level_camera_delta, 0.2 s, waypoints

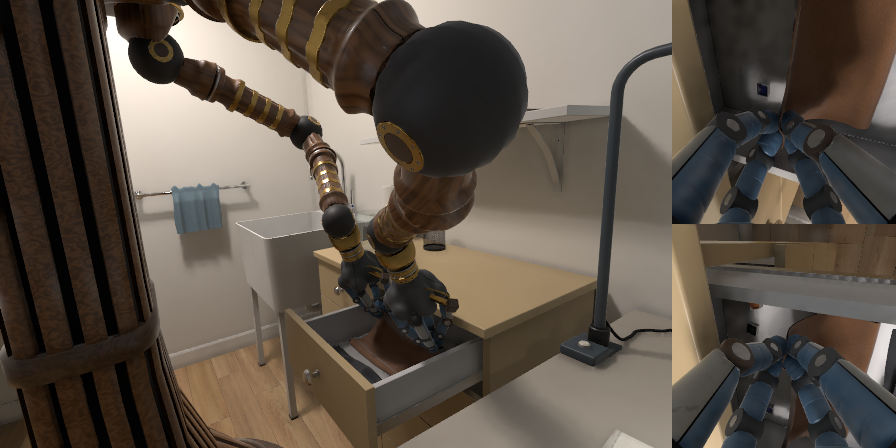R 186 404 692, 34 92 18, -92 28 29, 0, tips 0 -8 180, 11 3 184, 0 12 181, -11 -1 183. L 86 403 866, 32 93 20, -22 28 -94, 0, tips 0 8 182, 13 -5 181, 1 -12 181, -11 -1 183. Base. Camera 494, -1 18 98, 100 7 0

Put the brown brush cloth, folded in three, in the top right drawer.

R502511503501501496499t500515491i473497484m500476485r526500484 L503510500503500497499t500480489i476505486m499522486r526501484
